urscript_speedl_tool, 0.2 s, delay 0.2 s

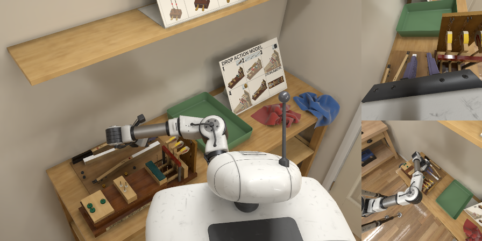R -117 1051 1029, 50 61 61, 79 -3 -61, 26. Base. Camera 2093, 1 68 73, 100 -1 0

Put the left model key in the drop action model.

speedl(in_tool([-0.104, -0.115, -0.002, -0.31, 0.01, 0.29]), a=5)
rq_move(195)
set_base([0.000, 0.000, 0.00])
